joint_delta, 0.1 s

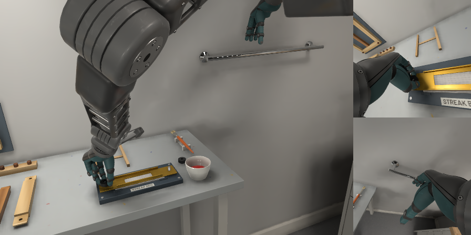R joints 99 29 -104 132 -127 91 -57, 408 -23 394, 6 12 -99, 97 -24 2, 96, tips 15 -12 123, 21 106 124, 4 106 125, -13 107 122. L joints -47 52 6 98 7 -27 65, 285 550 39, -1 0 -100, -89 -46 1, 16, tips 21 -29 124, 23 -61 125, 5 -60 124, -11 -44 55. Torso joints 605. Camera -428 551 477, 89 -29 -35, -33 -94 -5

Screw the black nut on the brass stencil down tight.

R500500500500500500499500 L489535488489514552479485t493472489i498514495m500510495r500500500
